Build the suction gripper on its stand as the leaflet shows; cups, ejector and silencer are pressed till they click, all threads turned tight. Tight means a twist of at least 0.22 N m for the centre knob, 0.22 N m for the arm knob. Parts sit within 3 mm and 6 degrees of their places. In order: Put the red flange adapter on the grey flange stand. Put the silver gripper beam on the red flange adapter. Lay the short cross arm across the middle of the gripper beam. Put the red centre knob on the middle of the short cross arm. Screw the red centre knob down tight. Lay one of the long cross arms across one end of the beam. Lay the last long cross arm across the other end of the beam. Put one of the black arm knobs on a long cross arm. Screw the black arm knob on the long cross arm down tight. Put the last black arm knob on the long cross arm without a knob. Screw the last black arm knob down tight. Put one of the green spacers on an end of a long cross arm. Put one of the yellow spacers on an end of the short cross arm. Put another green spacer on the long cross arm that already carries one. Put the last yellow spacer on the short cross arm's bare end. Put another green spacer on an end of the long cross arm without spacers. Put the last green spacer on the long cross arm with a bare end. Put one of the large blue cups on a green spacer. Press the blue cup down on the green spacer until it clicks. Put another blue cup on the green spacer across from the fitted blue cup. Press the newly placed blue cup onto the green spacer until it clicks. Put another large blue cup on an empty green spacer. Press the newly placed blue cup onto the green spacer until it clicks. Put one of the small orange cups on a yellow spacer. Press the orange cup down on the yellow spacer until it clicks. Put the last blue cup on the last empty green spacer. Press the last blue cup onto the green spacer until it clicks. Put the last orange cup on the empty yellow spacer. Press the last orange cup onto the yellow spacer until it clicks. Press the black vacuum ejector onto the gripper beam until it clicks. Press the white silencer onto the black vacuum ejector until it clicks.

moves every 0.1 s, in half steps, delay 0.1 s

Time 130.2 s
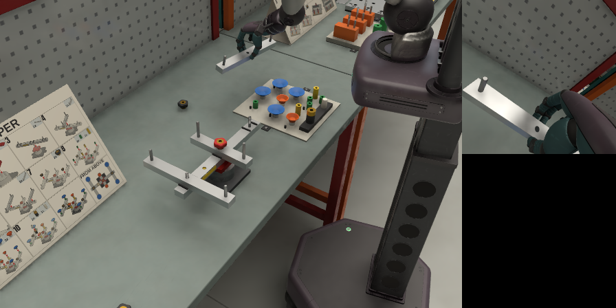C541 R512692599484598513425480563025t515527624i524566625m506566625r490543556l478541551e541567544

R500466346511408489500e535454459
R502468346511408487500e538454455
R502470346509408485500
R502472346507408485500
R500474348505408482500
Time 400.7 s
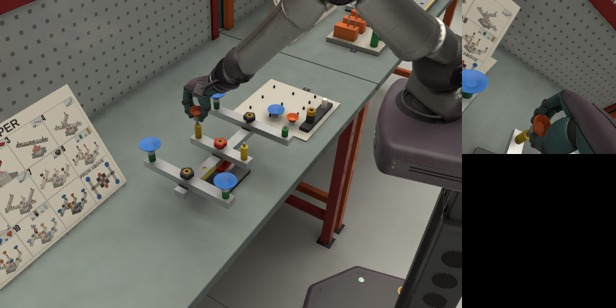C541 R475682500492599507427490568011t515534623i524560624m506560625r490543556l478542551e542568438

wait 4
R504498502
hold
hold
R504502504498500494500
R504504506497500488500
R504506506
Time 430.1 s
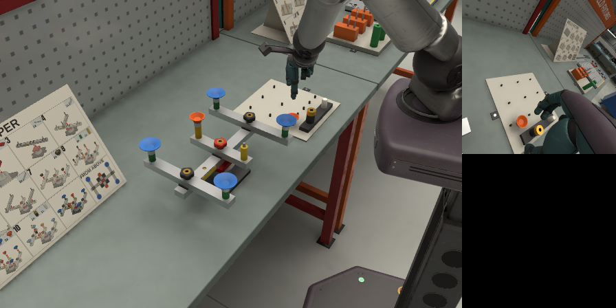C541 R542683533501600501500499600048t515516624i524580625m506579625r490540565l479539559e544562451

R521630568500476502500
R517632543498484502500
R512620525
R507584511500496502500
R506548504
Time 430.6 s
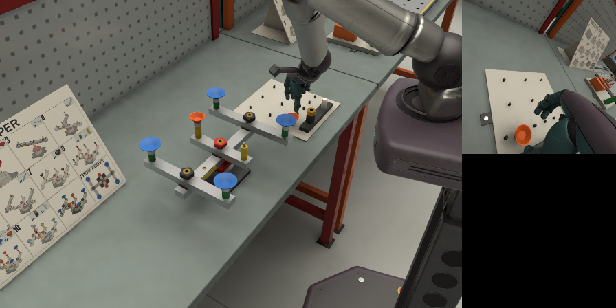C541 R545706547501600501484500599052t515513624i524580625m506581625r490540566l478539560e528583475

hold
hold
hold
hold
hold
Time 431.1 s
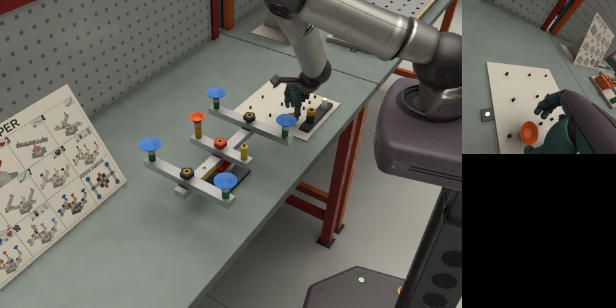C541 R545712547500600501484499599052t515513624i524580625m506581625r490540566l478539560e526590477

hold
R502498498
hold
R500498498
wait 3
R502518500
R504538498
R504552498
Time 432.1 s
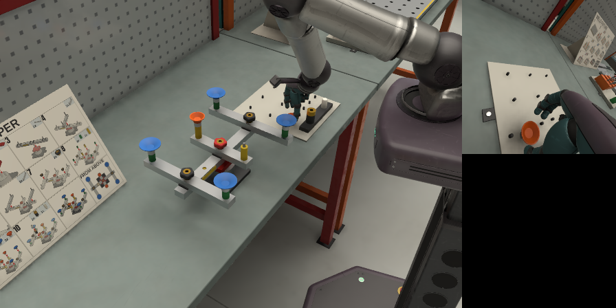C541 R545713547500600501484499599052t515513624i524580625m506581625r490540566l478539560e525590476

R504550500
R502536500
hold
hold
R502502500t500505500i500495500m500495500
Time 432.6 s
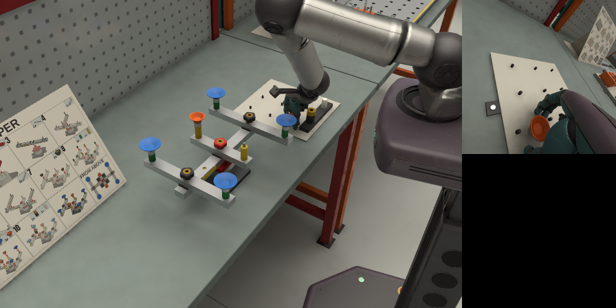C541 R545721547500600501484499599052t515513624i524580625m506581625r490540566l478539560e523599477

hold
Rt500505500i500495500m500495500
Rt500504500i500495500m500495500
Rt500504500i500495500m500495500
Rt500504500i500495500m500495500
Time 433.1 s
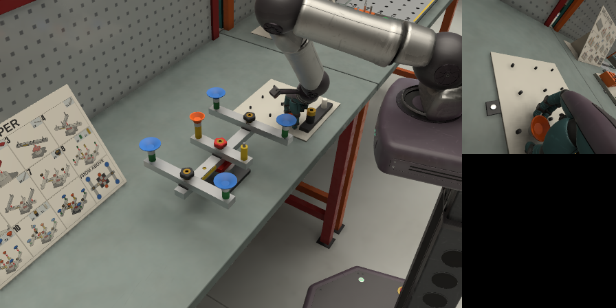C541 R545721547500600501484499599039t515519624i524573625m506574625r490540566l478539560e523600477

Rt500504500i500495500m500495500
Rt500504500i500495500m500495500
Rt500504500i500495500m500495500
Rt500504500i500494500m500495500
Rt500504500i500494500m500499500
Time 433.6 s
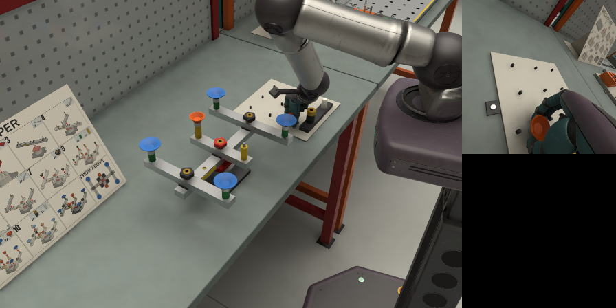C541 R545721547500600501484499599027t515524624i524566626m506567625r490540566l478539560e523600477

Rt500505500i500494500m500501500
Rt500505500i500494500
Rt500504499i499497499m500496499
Rt501512496i498494497m500492497r500500497l501500498
Rt502516495i498492497m500491497
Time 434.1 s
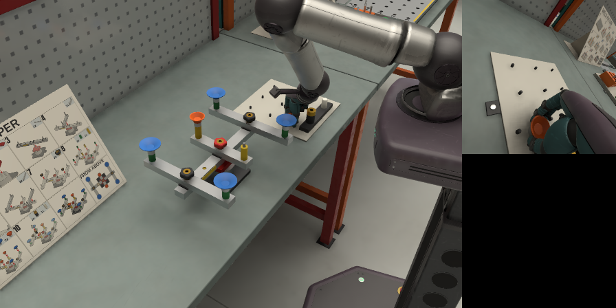C541 R545721547500600501484499599021t515528625i524561626m506567625r490540566l478539560e523600477

Rt502516495i498491497m499492497r500500497l501500497
Ri499491497r500500497l501500497
Rt502515496i498490497m500493498r500500497
Rt502517495i498489496m500496499r500500497l500500498
Rt503519494i498488496m500496499r500500497l500500498
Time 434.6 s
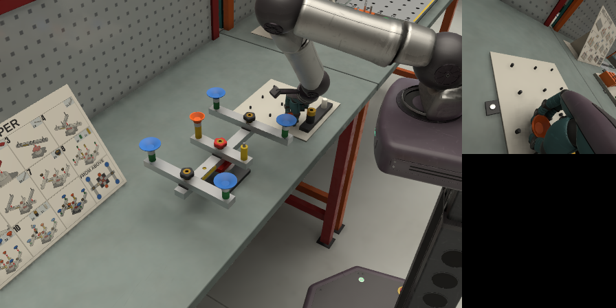C541 R546721547500600501484499599013t515532623i524560625m506560623r490540561l479539555e523600477

Rt503521492i498486495m500495498l500500498
Rr500501497l500501498
R500494500l500501498
R498458498500498500500
R496416494500494500500e527412484
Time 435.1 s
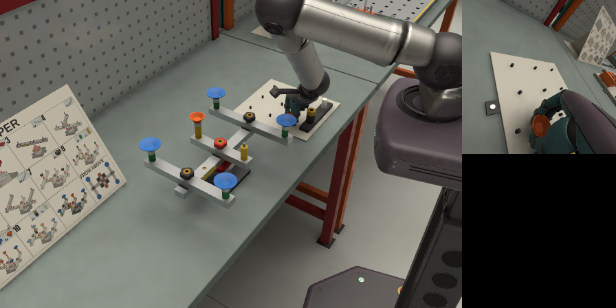C541 R546721547500600501484499599012t515533623i524559625m506560624r490540558l479540552e523599477

R488376479500484500500r500501499l500501499e547370466
R481356458500472500500t502513496i497489496m500498499
R465356431502454500500m500498500r499501499
R453368410502438500500t502516495i497488496m500497499r499502499
R440386389502422500500t503519494i498487496m500495499
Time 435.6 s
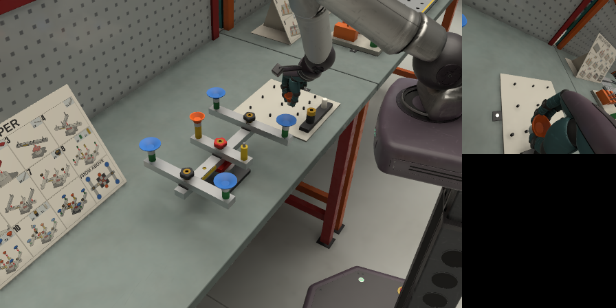C541 R541697540500600502467498594013t515532623i523560625m506561624r490542556l478541551e532576470

R433404378502414500500t503521493i498486495m500494498
R428422370502408502500e600406448
R428436368502406502500e591424461
R426452368502404502500e578442476
R426464366502404504500e565456487
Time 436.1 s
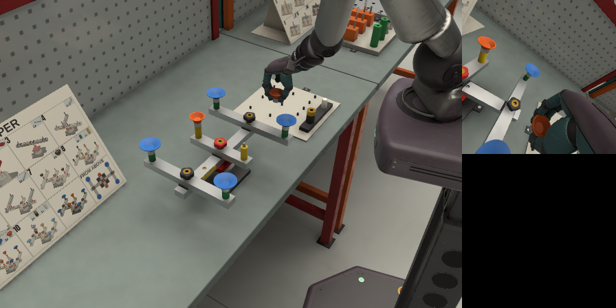C541 R527679516499600504420497560012t515533623i524559625m506560624r490543556l478541551e551554457

R426474368500402504500e544470495
R424484368500402504500
R426500370500404504500
R430516374500408504500
R444538399498428502500
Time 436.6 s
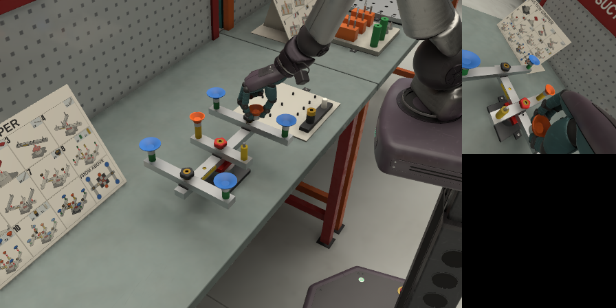C541 R512676490495600503400495499012t515533623i524559625m506560624r490543556l478541551e560548455

R461554431498450502500
R479548462498472502500
hold
Rt503514496i498489496m500498499
Rt503513496m500499499
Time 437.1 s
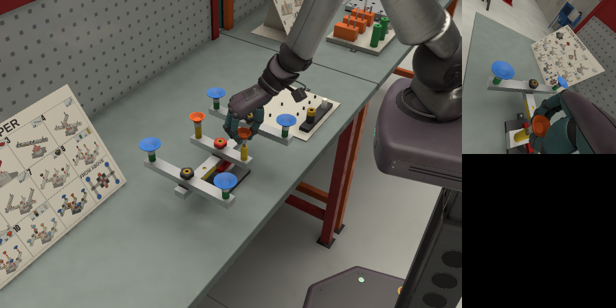C541 R505683479494600501404494472012t515533623i524559625m506560624r490543556l478541551e550555454

hold
hold
R504500502498500496500
R506500502498500494500
R506504502
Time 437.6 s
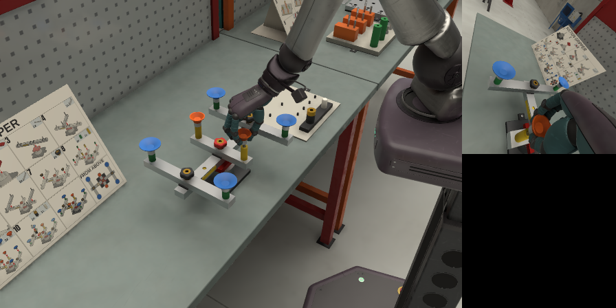C541 R505684479494600500404494471012t515532623i524559625m506561624r490543556l478541551e550555454

R504508502500500496500
R502512500
R502512500
hold
R504504502
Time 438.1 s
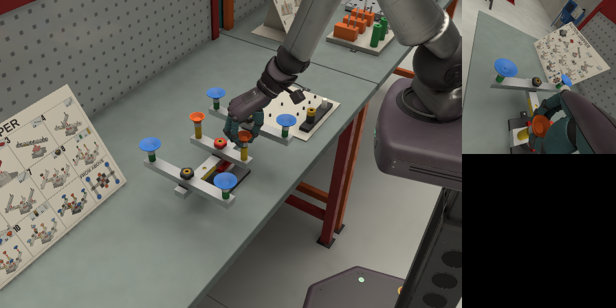C541 R506686479497600500404497471012t515532623i524559625m506561624r490543556l478541551e549556454

hold
hold
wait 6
R504502502
R504506502t502510497i498492497
R504508502t501503499i499497499m500499500
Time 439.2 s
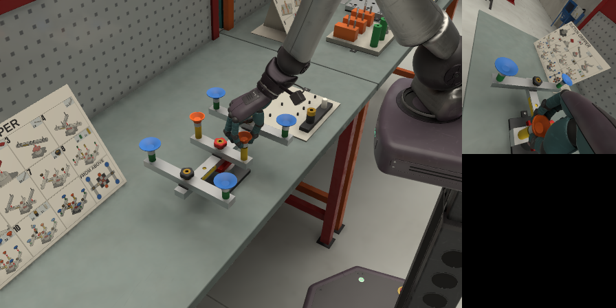C541 R506686479497600500404497471012t515532623i524559625m506561624r490543556l478541551e548557455

Rt500499500i500501500m500501500e492508493
Rt500497500i500503500m500504500
Rt500495500i500505500m500506500
Rt500483501i501519500m500516501r500498504l500500503
R502498500t500486501i500517501r500499504l500499503
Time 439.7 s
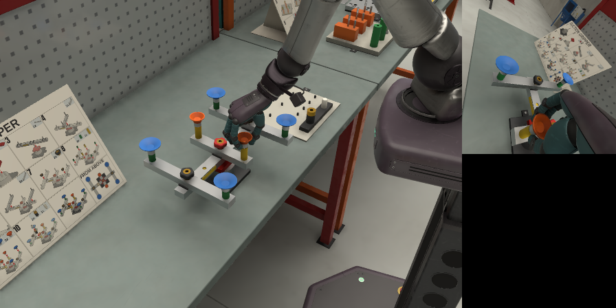C541 R506687479497600500404497471019t515529623i524562625m506564624r490543556l478541551e547558454

Ri499512501m500510501r500498507l501498506
Ri499503500m500504500l501499503
Rr500500504l500500503
Rm500501500r500500502l500500502
Rr500500502
hold
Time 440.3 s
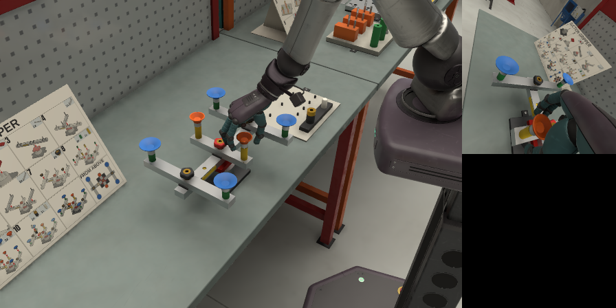C541 R506687479497600500404497471048t515515624i524579625m506579625r490541564l478540558e547558454

Rr500500502l501500501
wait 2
R502478500500500496500l500499501
R500456498501500492500
R498444498
R494446498
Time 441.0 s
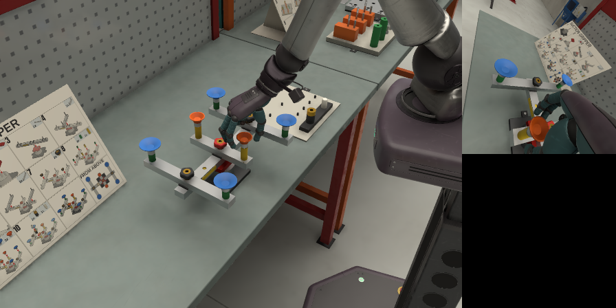C541 R506684479499600500404499471048t515515624i524579625m506579625r490541566l479539560e549556454

R473464492
R451482486
R453502486
R469516492
R488520497
